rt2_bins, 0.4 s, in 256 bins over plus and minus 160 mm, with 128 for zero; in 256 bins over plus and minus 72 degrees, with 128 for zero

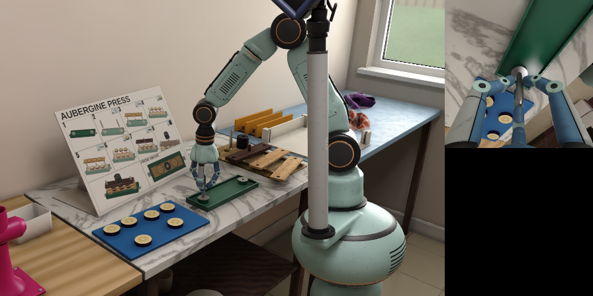R 336 195 63, 0 0 -100, -100 -1 0, 16, tips 0 -16 146, 14 8 146, -14 8 146. Base. Camera -595 1218 721, 60 -72 -36, -75 -65 5

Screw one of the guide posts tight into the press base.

0 128 128 128 128 128 149 244 128 129 128 126 127 128 129 128 128 128 128 128
